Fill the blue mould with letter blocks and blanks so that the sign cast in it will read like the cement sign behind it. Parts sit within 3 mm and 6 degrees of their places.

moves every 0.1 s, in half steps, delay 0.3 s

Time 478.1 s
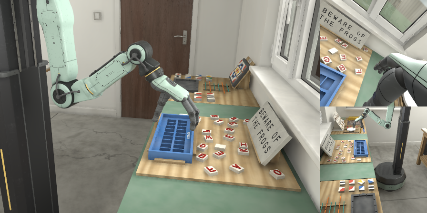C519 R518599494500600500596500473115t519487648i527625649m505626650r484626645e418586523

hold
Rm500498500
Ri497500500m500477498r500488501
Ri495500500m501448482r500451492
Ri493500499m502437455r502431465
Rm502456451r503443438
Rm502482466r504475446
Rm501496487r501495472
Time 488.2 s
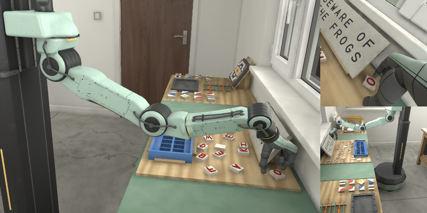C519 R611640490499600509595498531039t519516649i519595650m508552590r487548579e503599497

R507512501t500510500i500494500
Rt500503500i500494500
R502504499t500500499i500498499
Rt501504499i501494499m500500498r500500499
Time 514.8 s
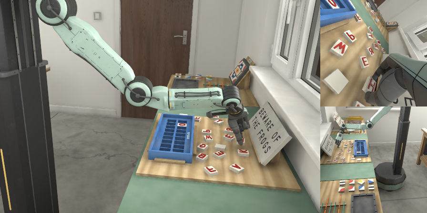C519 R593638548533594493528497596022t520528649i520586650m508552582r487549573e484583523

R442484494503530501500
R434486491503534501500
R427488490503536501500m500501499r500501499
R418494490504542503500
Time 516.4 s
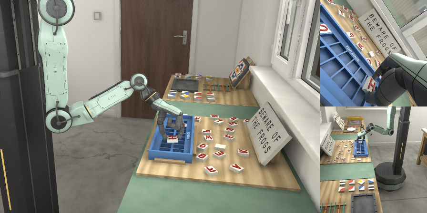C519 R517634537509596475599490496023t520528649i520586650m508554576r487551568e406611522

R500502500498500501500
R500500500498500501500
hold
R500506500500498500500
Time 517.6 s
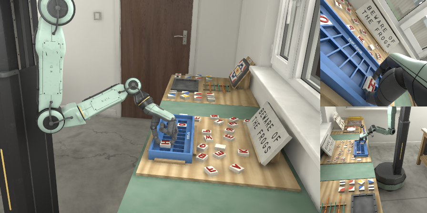C519 R512639536506596472599490489023t520528648i520586650m508554576r487551568e402611520

hold
Rt501508499
R503502501t500504499i500496499
R503502501498500501500t499500500i500501500
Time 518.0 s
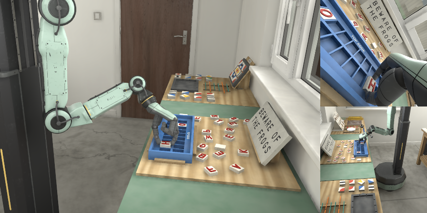C519 R513639537501594467599496490023t520528648i520586650m508554576r487551568e407611522

Rt501500500
R500500500t501499500i500501500
hold
Rt500498500i500502500
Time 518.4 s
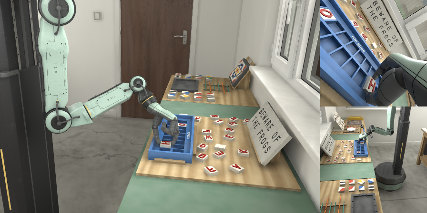C519 R513639537500594466599496490024t519527648i519587650m508554576r487551568e407611522

R500494500t500493500i500505500m500499502r500499502
R500486500t500488500i500508500m500499507r500498506
R507478497501502502500t500491500m500498509r500499506
R518476491503506501500m500499508r500499507
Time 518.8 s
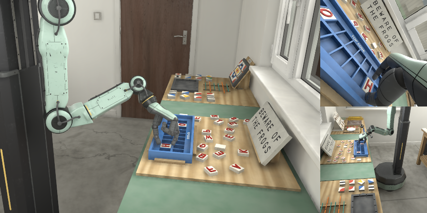C519 R513639537500594466599496490026t519526648i519588650m508554576r487551568e407611522

R546478476508516498500m500500506r500499506
R577482457512528497500m500501504
R598486445514534498500
R608494438515536495500r500500501
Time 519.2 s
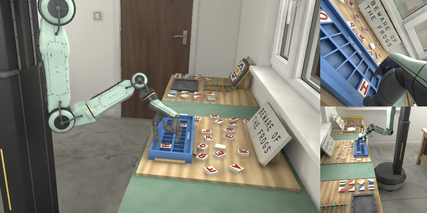C519 R515635536499594467599497488039t519516648i519596650m508552585r487550575e410611524

R613498435514536493500m500500501
R611498436514536493500
R610498437514536491500
R610500437513536490500
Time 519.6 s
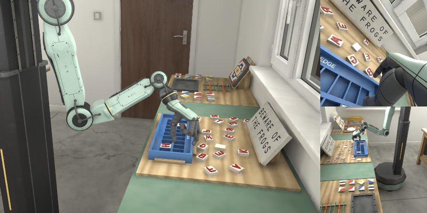C519 R534633525494597478593497464040t519515648i519596650m508553589r487549579e430610528

R605508441510534489500
R598518445507532488500
R583524452508528489500
R561526465506520490500
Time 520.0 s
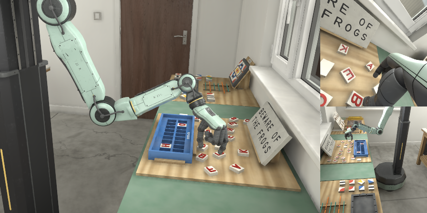C519 R559633511495599491579499439040t519515648i519596650m508553590r487549579e454603527

R537522480503512492500
R516512492
hold
hold
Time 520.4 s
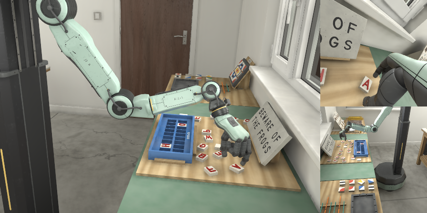C519 R577638501500600498565499424040t519515648i519596650m508553590r487549579e469595524

hold
hold
R500522500t500503500i500497500
R500538500t500507500i500493500
